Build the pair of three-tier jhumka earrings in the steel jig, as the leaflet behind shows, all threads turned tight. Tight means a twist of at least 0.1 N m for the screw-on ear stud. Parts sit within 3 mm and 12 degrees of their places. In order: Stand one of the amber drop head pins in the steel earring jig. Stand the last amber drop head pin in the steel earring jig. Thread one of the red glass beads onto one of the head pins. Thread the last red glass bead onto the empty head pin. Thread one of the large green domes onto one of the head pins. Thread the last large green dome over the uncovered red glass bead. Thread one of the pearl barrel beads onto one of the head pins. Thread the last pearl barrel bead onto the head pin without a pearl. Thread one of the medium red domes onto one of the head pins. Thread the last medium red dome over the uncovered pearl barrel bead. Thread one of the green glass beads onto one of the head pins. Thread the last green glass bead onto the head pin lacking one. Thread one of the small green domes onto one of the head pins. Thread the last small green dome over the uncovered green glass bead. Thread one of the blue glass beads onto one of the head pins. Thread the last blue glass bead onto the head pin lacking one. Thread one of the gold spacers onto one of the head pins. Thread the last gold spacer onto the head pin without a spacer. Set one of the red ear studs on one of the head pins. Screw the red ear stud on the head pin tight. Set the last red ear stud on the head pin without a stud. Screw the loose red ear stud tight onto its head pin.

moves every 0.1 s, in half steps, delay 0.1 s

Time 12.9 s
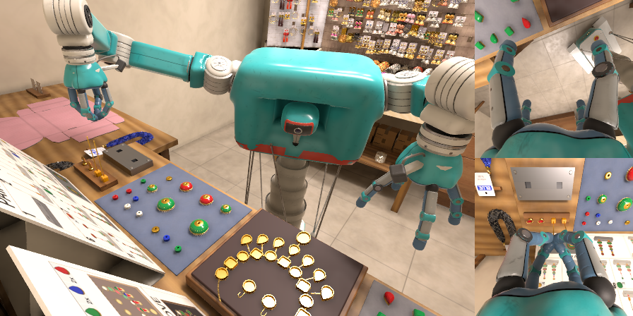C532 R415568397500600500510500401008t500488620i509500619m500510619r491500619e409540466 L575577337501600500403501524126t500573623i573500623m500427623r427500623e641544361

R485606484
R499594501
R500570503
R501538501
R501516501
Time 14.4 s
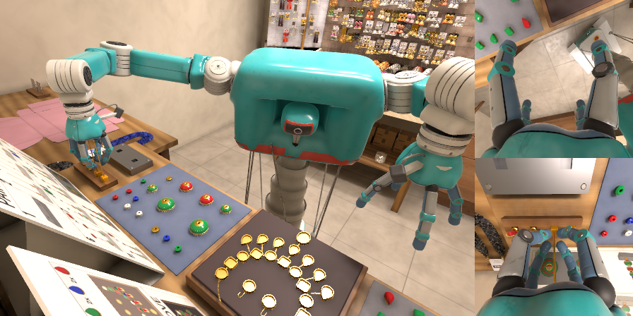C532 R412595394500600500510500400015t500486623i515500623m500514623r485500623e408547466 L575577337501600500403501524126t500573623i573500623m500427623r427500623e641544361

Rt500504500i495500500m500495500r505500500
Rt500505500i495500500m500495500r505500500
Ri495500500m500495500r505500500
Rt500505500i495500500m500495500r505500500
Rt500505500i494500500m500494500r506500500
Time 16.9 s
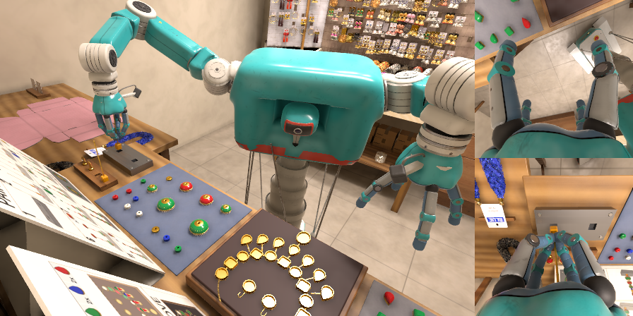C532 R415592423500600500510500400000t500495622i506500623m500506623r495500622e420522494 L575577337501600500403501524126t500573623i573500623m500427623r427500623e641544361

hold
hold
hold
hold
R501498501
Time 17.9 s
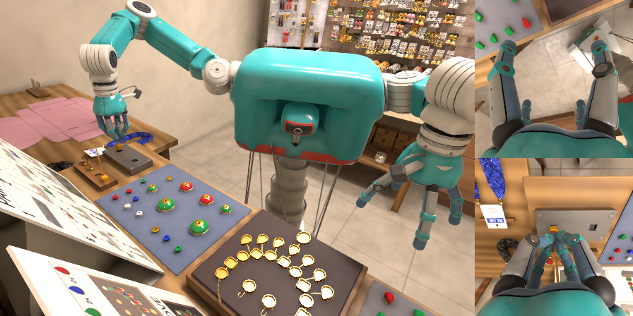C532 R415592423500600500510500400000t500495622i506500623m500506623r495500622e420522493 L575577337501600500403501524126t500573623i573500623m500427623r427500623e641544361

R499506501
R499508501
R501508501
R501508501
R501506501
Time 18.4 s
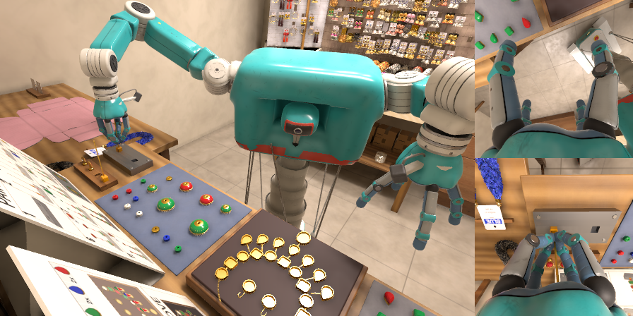C532 R415595422500600500510500400000t500495622i506500623m500506623r495500622e419523493 L575577337501600500403501524126t500573623i573500623m500427623r427500623e641544361

R501504501
hold
R500498500t500509494i487500492m499483488r511500493
R499498501t500510494i485499491m499481487r513500492
hold
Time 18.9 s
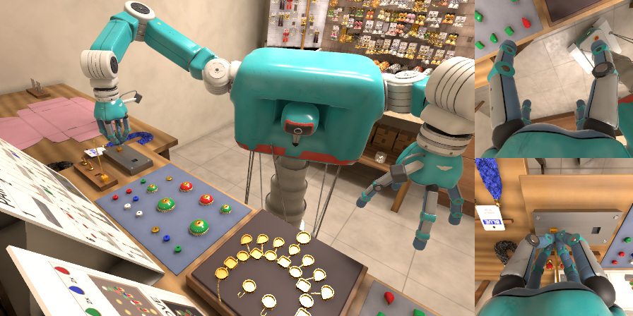C532 R415595422500600500510500400000t500495622i506500623m500506623r495500622e419523493 L575577337501600500403501524126t500573623i573500623m500427623r427500623e641544361

hold
Ri485499491
hold
Ri486499491m500482488r512499493
Rt500505497i493500496m500491495r506500497
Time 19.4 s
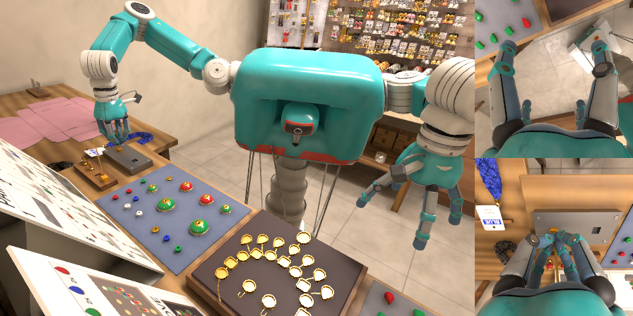C532 R415595422500600500510500400000t500495622i506500623m500505623r496500622e419523493 L575577337501600500403501524126t500573623i573500623m500427623r427500623e641544361

R501496501t500499500i501500500m500501500r499500500
R501494501t500498500i502500500m500502500r498500500
R501492501t500497500i503500500m500502500r497500500
R499484501t500496500i504500500m500503500r497500500
R499474501t500491500i508500500m500509500r491500500
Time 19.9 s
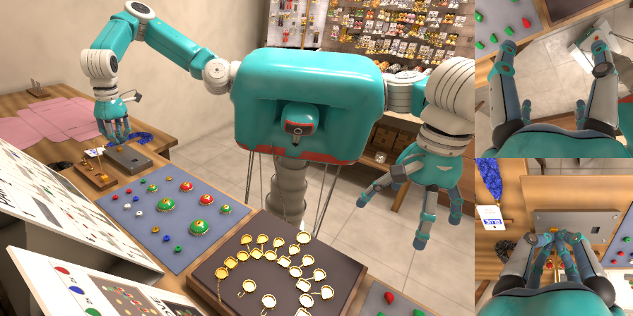C532 R415594422500600500510500400002t500492622i509500623m500508623r493500622e419523493 L575577337501600500403501524126t500573623i573500623m500427623r427500623e641544361

R501452501t500490501i509500500m500510500r490500501
R501428501r491500501
R500414503
R500410503
R503422479t500499500
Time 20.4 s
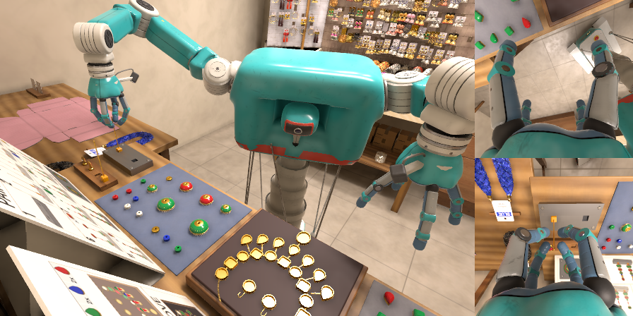C532 R415578423500600500510500400022t500482623i518500623m500518623r483500623e421521495 L575577337501600500403501524126t500573623i573500623m500427623r427500623e641544361

R508444443r499500500
R509470412500500500500
R510490396e446596366
R512500390e474566367
R517512397e495534386
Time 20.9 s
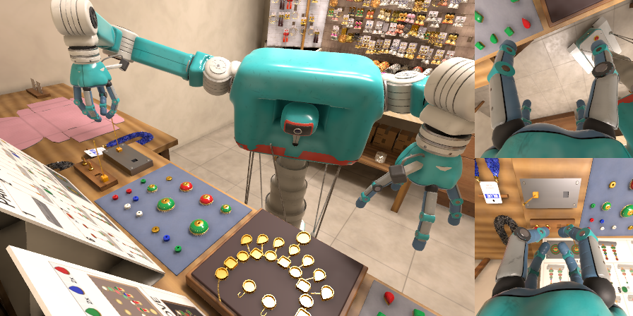C532 R417568403500600500510500400024t500481623i518500623m500518623r481500623e410537474 L575577337501600500403501524126t500573623i573500623m500427623r427500623e641544361

R512538417e504516423
R506578454e500516476
R502604486e495522509
R500592503
R500564503
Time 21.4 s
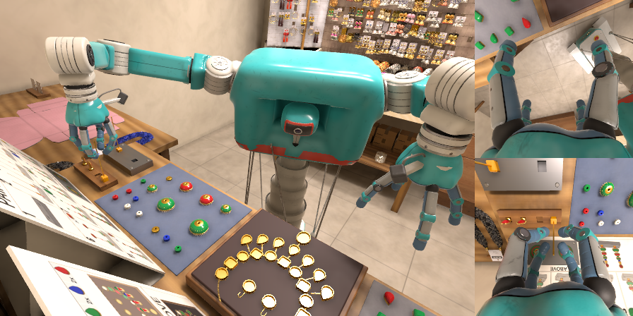C532 R419586388500600500510500400024t500481623i518500623m500518623r481500623e409544458 L575577337501600500403501524126t500573623i573500623m500427623r427500623e641544361

R501532501
R500514503
hold
hold
R501498501
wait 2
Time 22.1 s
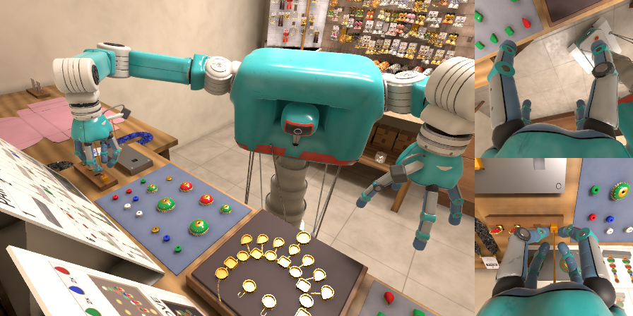C532 R419593388500600500510500400024t500481623i518500623m500518623r481500623e408547460 L575577337501600500403501524126t500573623i573500623m500427623r427500623e641544361

Rt500501500m500499500r501500500
R500504500t500506500i495500500m500495500r505500500
R500512500
R500512500t500506500m500495500r505500500
R500508500t500506500i495500500m500494500r506500500
Rt500505500i495500500m500494500r506500500
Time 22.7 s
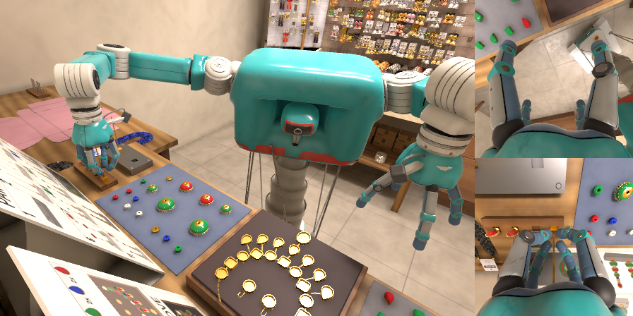C532 R419596388500600500510500400013t500488623i514500623m500514623r486500623e408548460 L575577337501600500403501524126t500573623i573500623m500427623r427500623e641544361

Rt500506500i495500500m500494500r506500500
Rt500506500i495500500m500494500r506500500
Rt500506500i495500500m500494500r506500500
Rt500504499i494500500m500494499r506500499
Ri496500498m500496498r504500498
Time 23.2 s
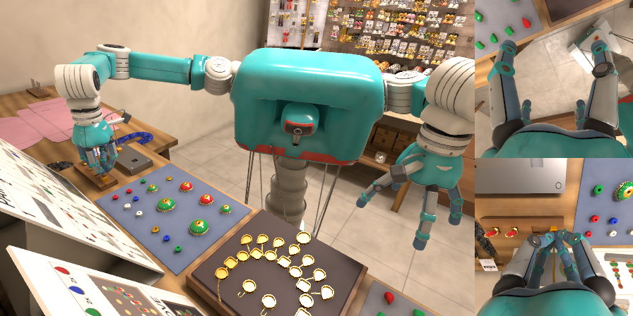C532 R419596388500600500510500400000t500494625i509500624m500507625r492500625e408548460 L575577337501600500403501524126t500573623i573500623m500427623r427500623e641544361

Rt500508495i490500494m500489493r511500493
Rt500513492i483500489m500482488r517500489
Rt500516490i479500486m500478485r521500486
Rt500513492i486500491m500481488r517500489
Rt500510494i490500494m500483490r514500491
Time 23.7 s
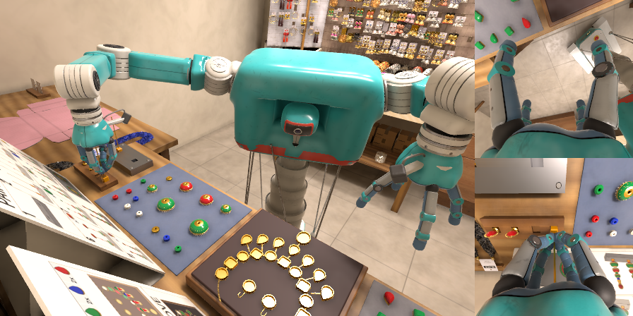C532 R419596388500600500510500400000t500496623i505500622m500506624r495500623e408548460 L575577337501600500403501524126t500573623i573500623m500427623r427500623e641544361

Rm500484490
Rm500483489
hold
hold
R500480503
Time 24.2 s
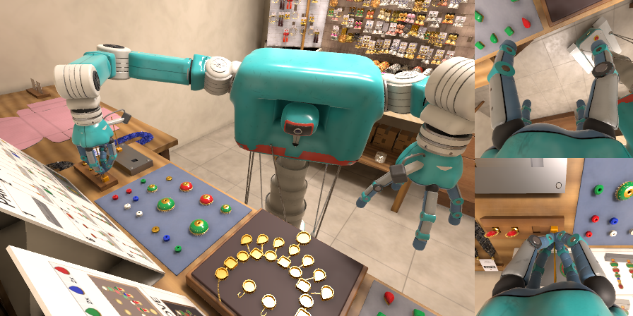C532 R419596388500600500510500400000t500496623i506500622m500506624r495500623e408548460 L575577337501600500403501524126t500573623i573500623m500427623r427500623e641544361

R505464510
R519462536
R533470565
R545482588
R549496595t500511493i488501492m499482488r514501491
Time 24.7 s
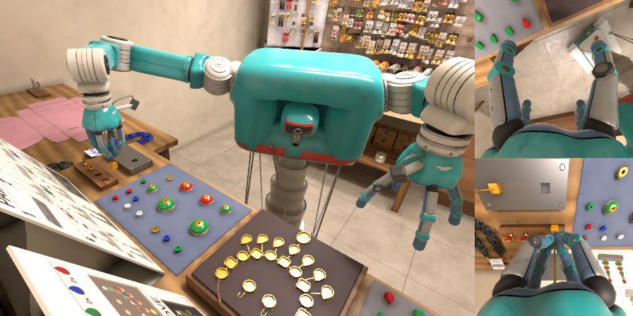C532 R424589397500600500510500400000t500496623i506500623m500506624r495500623e408543466 L575577337501600500403501524126t500573623i573500623m500427623r427500623e641544361

R538508571501500499500t500513492i486501491m499480486r516501490
R521516540t500514491i484501490m499478485r518501488
R507514517t500512492i487501492m499480486r516501490
R503508505t500510494i489501494m499483490r513501493
Ri489501494m499483490r512501493
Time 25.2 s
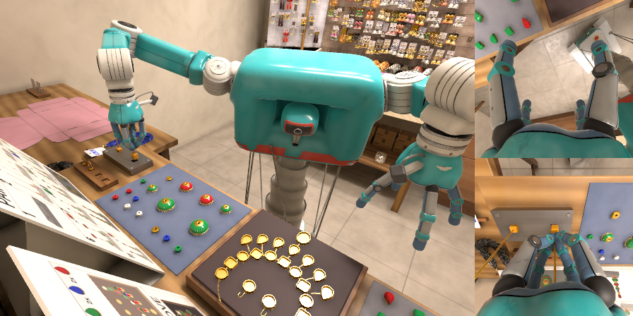C532 R430592410500600500510500400000t500496623i506500622m500506624r495500623e411535480 L575577337501600500403501524126t500573623i573500623m500427623r427500623e641544361

Ri489501494m499482489r513501492
Ri489501493m499482488r513501492
Ri489501493m499482488r513501492
Ri489502493m499482488r512502492
Ri489502493m499482488r512502492
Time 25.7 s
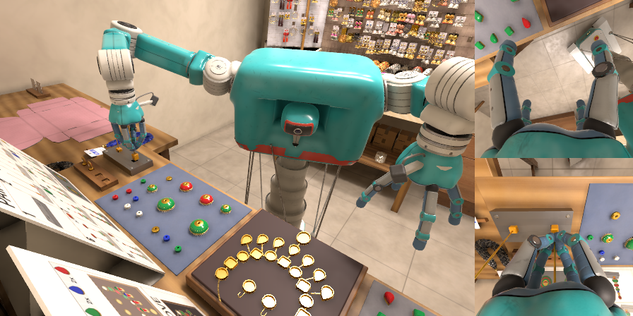C532 R430592410500600500510500400000t500496623i506500623m500506624r495500623e411535480 L575577337501600500403501524126t500573623i573500623m500427623r427500623e641544361

Ri489502493m499482488r512502492
Ri489502494m499482489r512502493
Ri489502494m499482489r512502493
R499498501i489502494m499482489r512502493
R496498502i489502494m499482488r512502493
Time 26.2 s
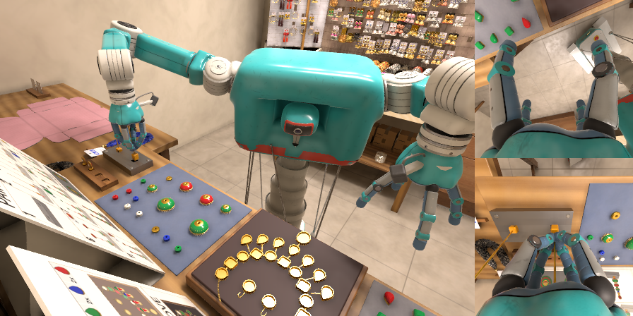C532 R430592410500600500510500400000t500496623i506500623m500506624r495500623e411535480 L575577337501600500403501524126t500573623i573500623m500427623r427500623e641544361

R494498500i489502494m499482488r512502493
R496502499i489502494m499482488r512502493
R497506500i489502494m499482488r512502493
R500508503i489502494m499482488r512502493
R501508501i489502494m499482488r512502493
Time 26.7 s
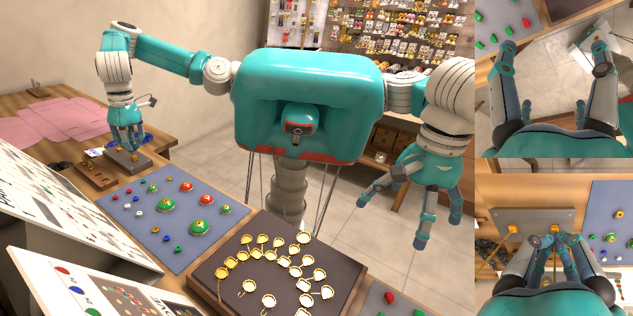C532 R429593410500600500510500400000t500496623i506500623m500506624r495500623e411535480 L575577337501600500403501524126t500573623i573500623m500427623r427500623e641544361

R500508503i489502494m499481488r512502493
R499506501i489502494m499481488r512502493
R500502503i489502494m499481488r512502493
Ri489502493m499481487r512502493
Ri489502493m499481487r512502493
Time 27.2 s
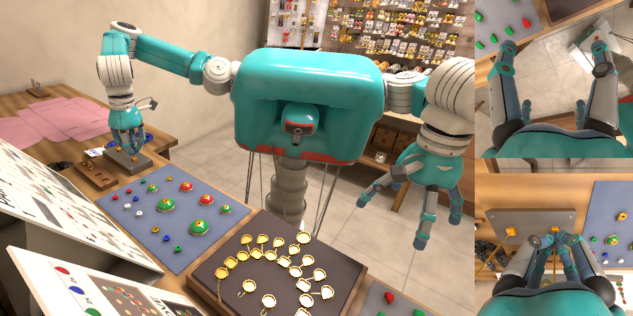C532 R429595410500600500510500400000t500496623i506500623m500506624r495500623e411536480 L575577337501600500403501524126t500573623i573500623m500427623r427500623e641544361

Rt500512493i487502492m499479486r514503492
Rt500510494i489502494m499482489r512502493
Rt500504498i496501498m500493496r505501497
R500496500t500499500i501500500m500501500r499500500
R500494500t500498500i502500500m500502500r498500500
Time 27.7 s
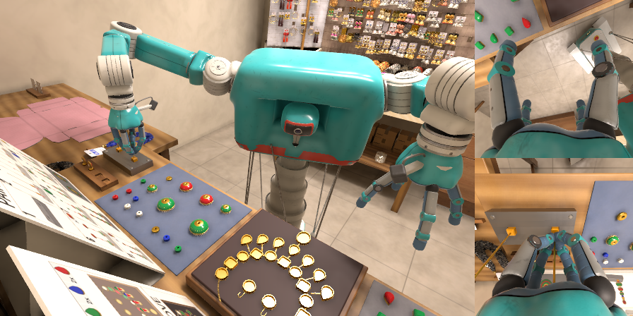C532 R429595410500600500510500400000t500496623i507500623m500507624r495500623e411536480 L575577337501600500403501524126t500573623i573500623m500427623r427500623e641544361

R499490501t500497500i503500500m500503500r497500500
R500480503t500496499i504500499m500504499r496500499
R501468501t500489500i511500500m500510499r489500500
R501446501t500487500i512500500m500511499r487500500
R501422501i509500501
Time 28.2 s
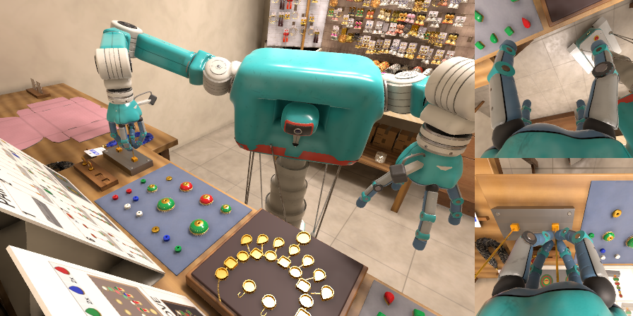C532 R429590410500600500510500400013t500487623i514500622m500513623r488500623e411535480 L575577337501600500403501524126t500573623i573500623m500427623r427500623e641544361

R500410503r494500500
R501410499
R500430476
R500458446e489522423
R501496415e490536400
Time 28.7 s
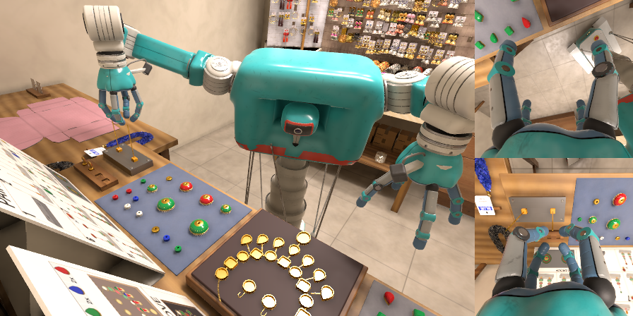C532 R429570406500600500510500400027t500480623i520500623m500520623r480500623e411535476 L575577337501600500403501524126t500573623i573500623m500427623r427500623e641544361

R504528396e497548390
R504562399e503550404
R503582412
R503592428
R502594440
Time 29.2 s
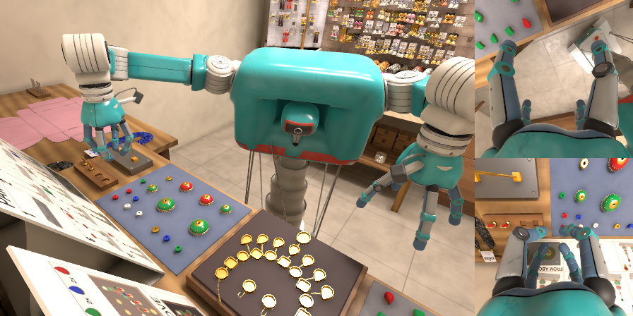C532 R430583381500600501510501400028t500480623i520500623m500521623r480500623e410547450 L575577337501600500403501524126t500573623i573500623m500427623r427500623e641543361

R499574462
R501550484
R501526499
R501512501
hold
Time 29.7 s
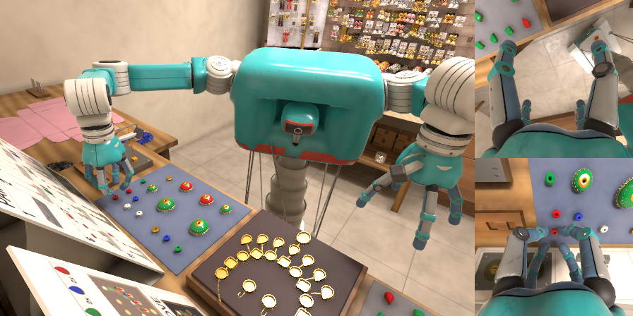C532 R430599374500600500510500400028t500480623i520500623m500521623r480500623e412555443 L575577337501600500403501524126t500573623i573500623m500427623r427500623e641544361

hold
R500498503
hold
hold
hold
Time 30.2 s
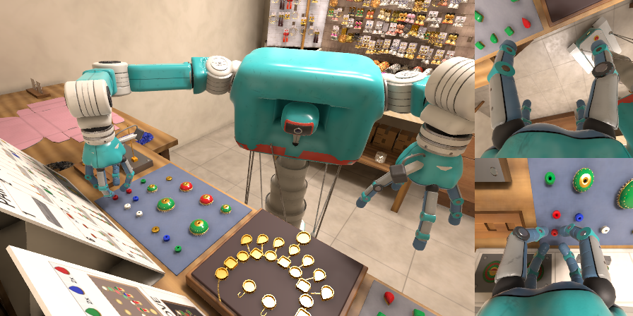C532 R430600374500600500510500400028t500480623i520500623m500521623r480500623e412556443 L575577337501600500403501524126t500573623i573500623m500427623r427500623e641544361

R500510500t500506500i495500500m500495500r505500500
R500524500
R501526501t500506500i494500500
R501518501t500506500i494500500m500495500r505500500
R501508501t500506500i494500500m500495500r505500500
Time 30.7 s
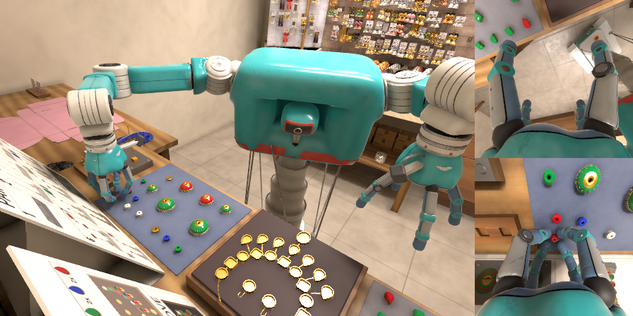C532 R431604374500600500510500400017t500486624i515500623m500516623r484500623e412557443 L575577337501600500403501524126t500573623i573500623m500427623r427500623e641544361

Rt500506500i494500500m500495500r505500500
Rt500506500i494500500m500495500r505500500
R499500501t500501499m500500499r501500499
Rt500504497i494500496m500493496r506500496
Rt500507495i490500494m500489494r510500494
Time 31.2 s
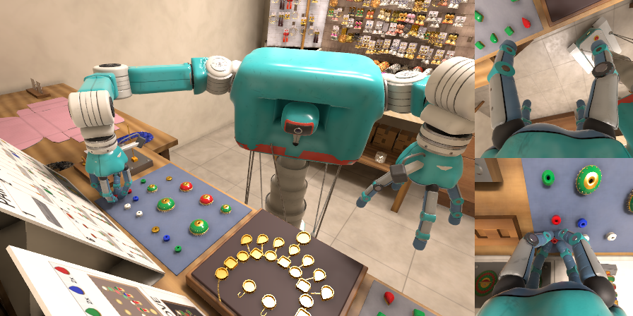C532 R431605374500600500510500400010t500490624i510500625m500514624r487500624e412558443 L575577337501600500403501524126t500573623i573500623m500427623r427500623e641544361

Ri491500494
Rt500506497i492500496
Ri493500496m500491496r509500496
R501496501
R500492503
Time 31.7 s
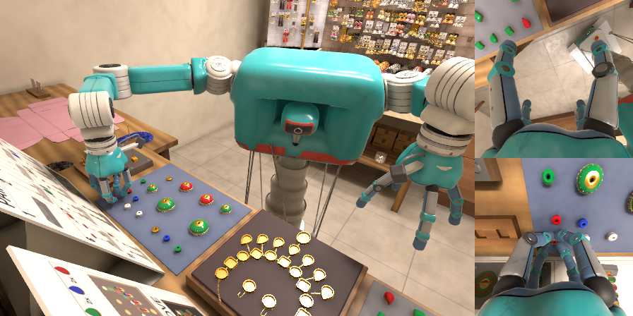C532 R431605373500600500510500400008t500491623i509500623m500513623r488500623e412558443 L575577337501600500403501524126t500573623i573500623m500427623r427500623e641544361

R500478503
R500460506
R501434520
R501410538
R500396554
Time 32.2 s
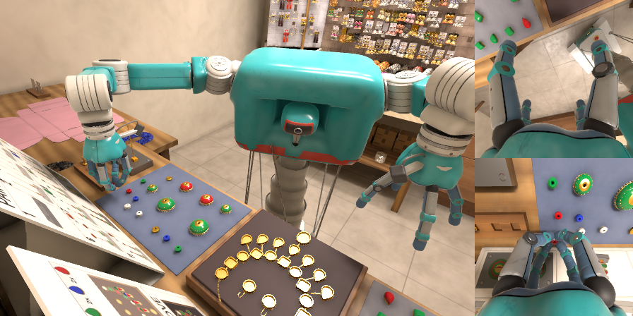C532 R430595376500600500510500400008t500492623i509500623m500513623r488500623e411555444 L575577337501600500403501524126t500573623i573500623m500427623r427500623e641544361

R501396562e494444546
R499404574i493501496m499490495r509501495e495446557
R498416587
R500440596
R501462598
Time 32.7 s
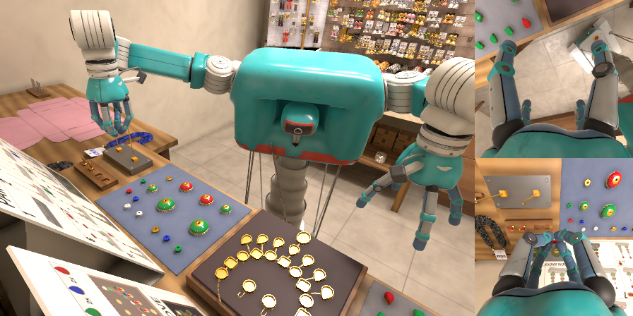C532 R430570396500600500510500400008t500492623i509500623m500513623r488500623e409541459 L575577337501600500403501524126t500573623i573500623m500427623r427500623e641544361

R502484576i493501496m499490495r509501496
R501496547i493501496m499490495r509501496
R500502521t500505498i493501497m499490495r509501496
R499504507i493501497m499490495r509501496
Ri493501497m499490495r509501495
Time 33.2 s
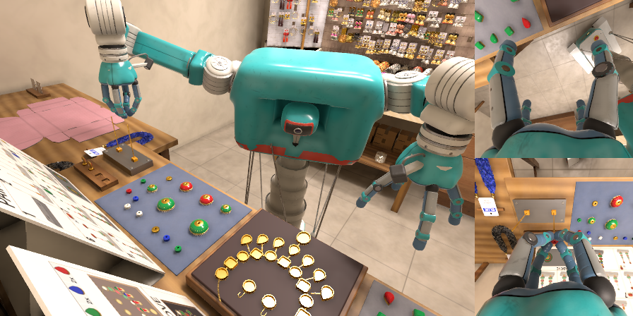C532 R430568410500600500510500400008t500491623i509500623m500513623r488500623e411533477 L575577337501600500403501524126t500573623i573500623m500427623r427500623e641544361

R500500500i493501496m499490495r509501495
Ri493501496m499490495r509501495
Ri493501496m499490495r509501496
Ri493501496m499490495r509501496
Ri493501497m499490495r509501496
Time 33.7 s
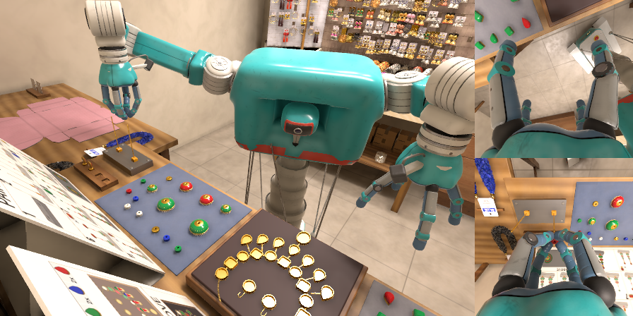C532 R430568410500600500510500400008t500491623i509500623m500513623r488500623e411534477 L575577337501600500403501524126t500573623i573500623m500427623r427500623e641544361

Ri493501497m498490495r509501495
R500502503i493502497m498490495r509501495
R500508503i493502496m498490495r509502495
R502510504i493502496m498490495r509502496
R500508503i493502496m498490495r509502496
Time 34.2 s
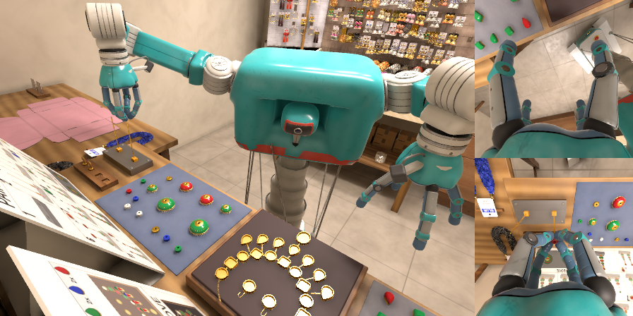C532 R430570410500600500510500400008t500491623i510500623m500513623r488500623e411533478 L575577337501600500403501524126t500573623i573500623m500427623r427500623e641544361

R501506501i493502497m498490495r509502496
R501506501i494502497m498490495r509502496
R500506503i494502497m498490495r509502495
R500506503i493502496m498490495r509502495
R500506500i493502496m498490495r509502495
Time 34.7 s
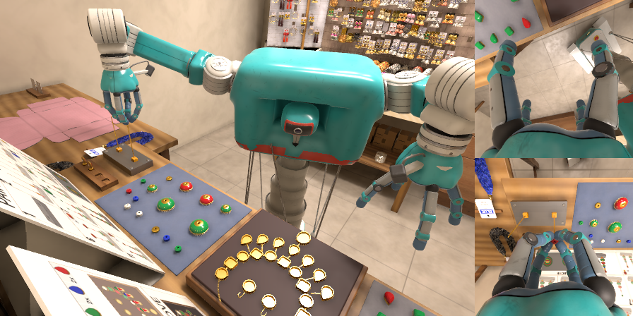C532 R430572410500600500510500400008t500491623i510500623m500513623r488500623e411533479 L575577337501600500403501524126t500573623i573500623m500427623r427500623e641544361

R500508500i493502497m498490495r509502496
R501506501i494502497m498490495r509502496
R500502503i494502497m498490495r509502496
Ri493502496m498490495r509502495
Ri493502496m498490495r509502495
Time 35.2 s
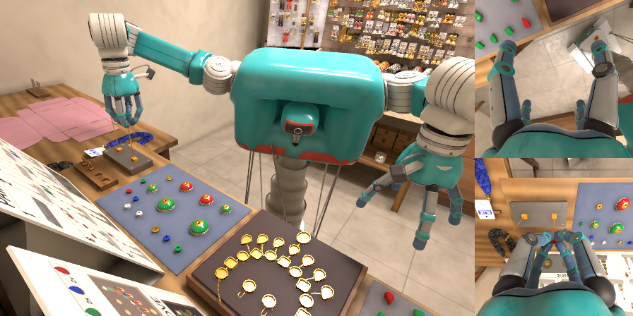C532 R430574410500600500510500400008t500491623i510500623m500513623r488500623e411533479 L575577337501600500403501524126t500573623i573500623m500427623r427500623e641544361

Ri494502497m498490495r509502496
R501500501i494502497m498490495r509502496
R501516501i494502497m498490495r509502496
R500538500i494502497m498490495r509502495
R499564501i494502497m498490495r509502495
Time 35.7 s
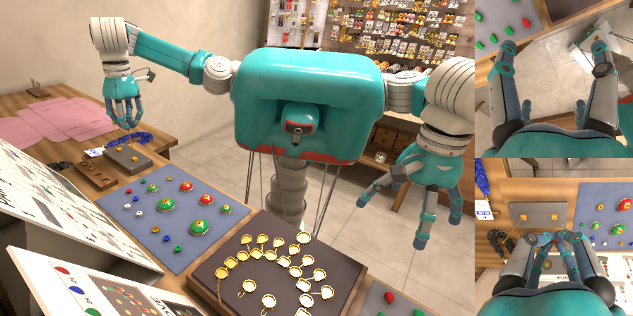C532 R430577410500600500510500400008t500491623i510500623m500513623r488500623e411533479 L575577337501600500403501524126t500573623i573500623m500427623r427500623e641544361

R500578503i494502497m498490495r509502495
R501566501i494502497m498490495r509502496
R501542501i494502497m498490495r509502496
R501520501i494502497m498490495r509502496
Ri494502497m498490495r509502495
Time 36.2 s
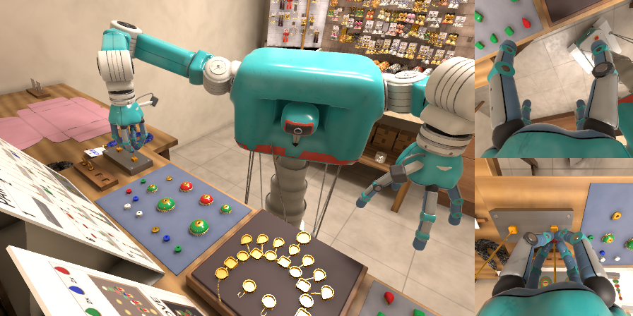C532 R430593410500600500510500400008t500491623i510500623m500513623r488500623e411535480 L575577337501600500403501524126t500573623i573500623m500427623r427500623e641544361

Ri494502497m498490495r509502495
Ri494502497m498490495r509502495
Rt500503498i496502498m499493497r506502497
Rt500501499i499500499m500498499r502500499
R500494500t500499500i501500500m500501500r499500500
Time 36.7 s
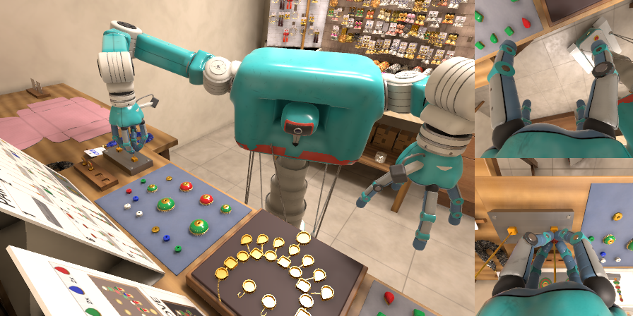C532 R430594410500600500510500400009t500491623i510500623m500513623r488500623e411535480 L575577337501600500403501524126t500573623i573500623m500427623r427500623e641544361

R500492500t500498500i502500500m500502500r498500500
R500488503t500497500i503500500m500503500r497500500
R500480503t500495500i505500500m500504500r496500500
R501468501t500491500i508500500m500508500r492500500
R501446501i507500500m500504500r495500500
